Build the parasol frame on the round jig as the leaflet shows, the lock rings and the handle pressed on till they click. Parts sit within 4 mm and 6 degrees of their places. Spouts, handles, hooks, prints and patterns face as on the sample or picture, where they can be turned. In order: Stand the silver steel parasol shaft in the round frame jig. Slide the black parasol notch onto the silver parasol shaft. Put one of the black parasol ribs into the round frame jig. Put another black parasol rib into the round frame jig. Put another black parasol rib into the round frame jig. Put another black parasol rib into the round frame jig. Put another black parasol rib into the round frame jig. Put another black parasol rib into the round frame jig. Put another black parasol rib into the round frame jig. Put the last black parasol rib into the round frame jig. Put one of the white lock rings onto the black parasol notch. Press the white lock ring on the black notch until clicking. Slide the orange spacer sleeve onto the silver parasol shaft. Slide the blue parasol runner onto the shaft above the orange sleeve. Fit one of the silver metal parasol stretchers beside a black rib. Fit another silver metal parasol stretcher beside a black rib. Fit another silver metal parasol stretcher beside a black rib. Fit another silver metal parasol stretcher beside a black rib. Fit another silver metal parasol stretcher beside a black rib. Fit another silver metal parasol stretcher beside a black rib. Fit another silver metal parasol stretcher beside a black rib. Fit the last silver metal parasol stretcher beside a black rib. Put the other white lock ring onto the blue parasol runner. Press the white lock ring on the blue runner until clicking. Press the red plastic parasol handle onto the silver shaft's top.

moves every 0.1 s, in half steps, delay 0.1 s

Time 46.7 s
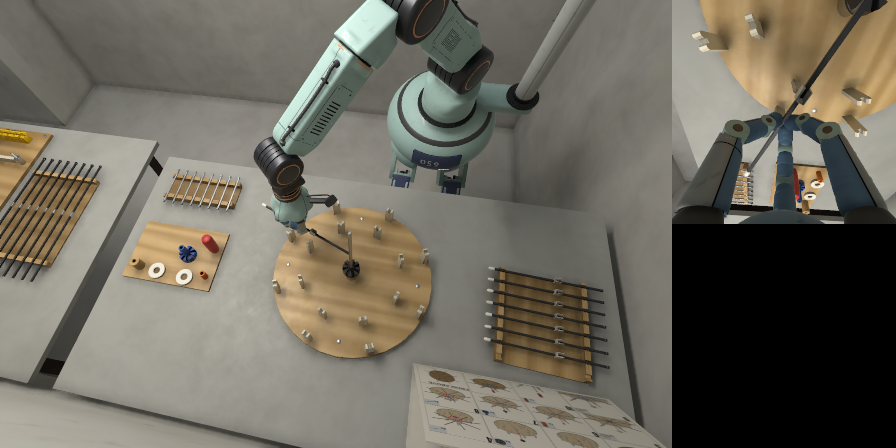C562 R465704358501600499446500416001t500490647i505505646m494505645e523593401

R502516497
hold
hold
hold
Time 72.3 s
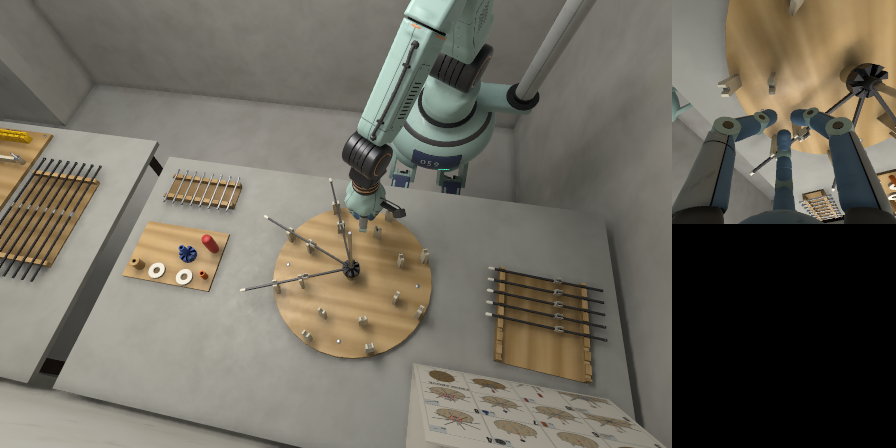C562 R507705363499600499408499460019t500482647i515509646m485509646e546579409

R610500438500458500500
R611498436501460498500
R609498435500462497500
R611498433500462497500
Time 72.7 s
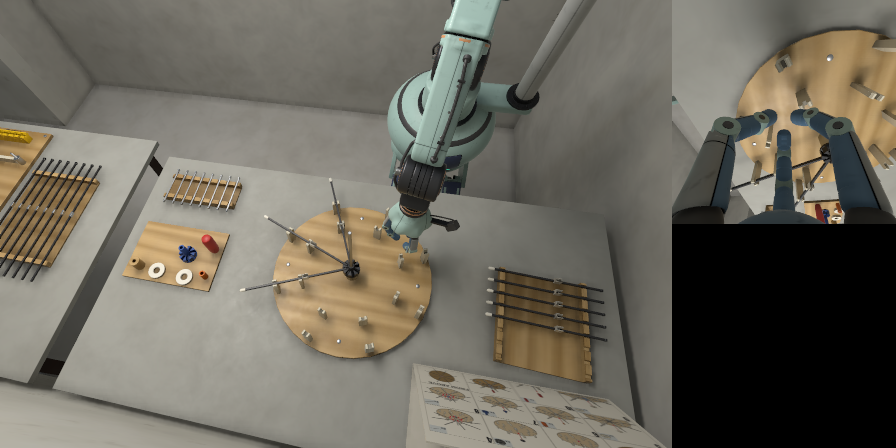C562 R534705347499600500427499431019t500482647i515509646m485509646e554579405

R609498435500464497500
R609500435498468499500
R608502434498470499500
R606506432500474497500
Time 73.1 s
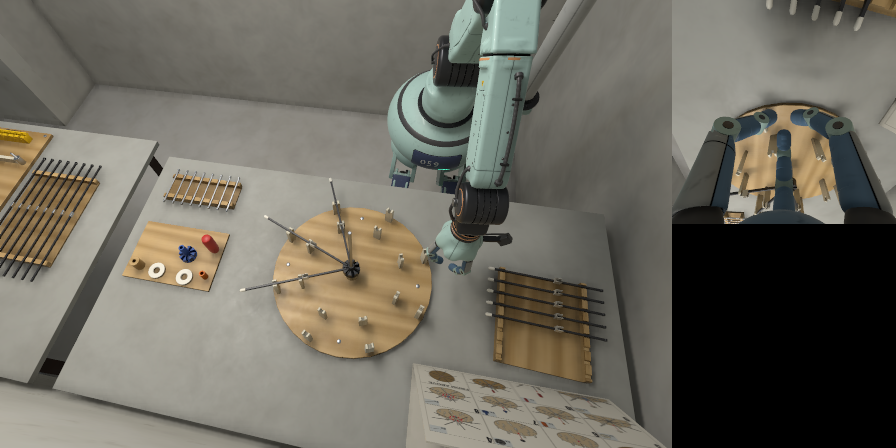C562 R558704333499600499448499415019t500482647i515509646m485509646e561582398

R607508431500476497500
R607510431498478499500
R607514431498480499500
R607518431498482499500
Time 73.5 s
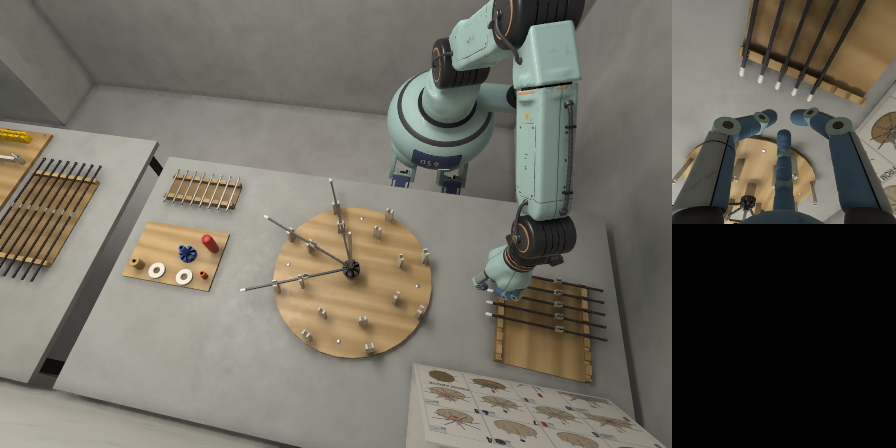C562 R582706318499600499464499407019t500482647i515509646m485509646e570589388

R603522433500484497500
R593530440500488497500
R579540449498490499500
R547546468
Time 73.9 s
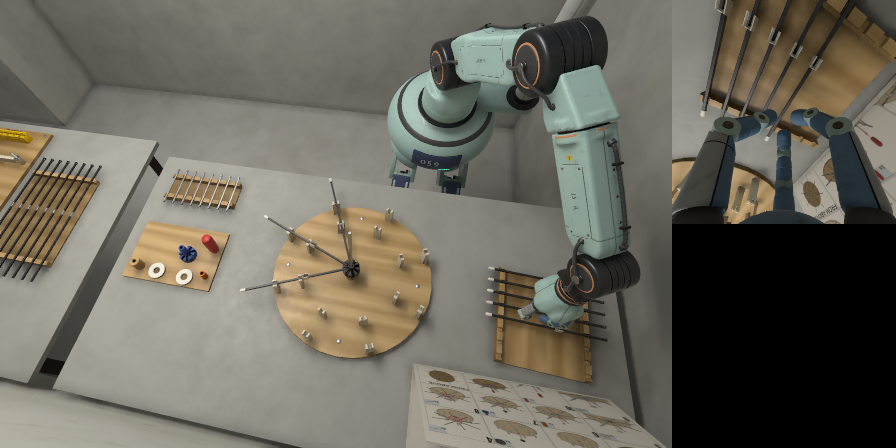C562 R601710306500600500473500404019t500482647i515509646m485509646e580602376

R518542486498498499500
R502526497
hold
hold
